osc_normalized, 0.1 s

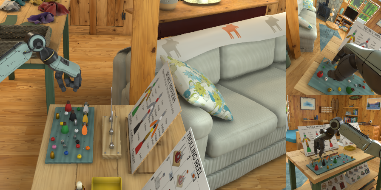R 676 87 1010, 5 15 -99, 94 -34 -1, 14, tips 19 32 149, 21 79 150, 8 53 90, -13 48 80. Camera 200 -1578 1865, 39 80 -45, 91 -42 5

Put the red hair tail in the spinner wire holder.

[0.000, 0.049, -0.035, 0.013, 0.000, -0.004, 0.73, 0.000, 0.000, 0.000, 0.000, 0.000, 0.000, 0.000, 0.000, 0.000, 0.000, 0.000, 0.000]
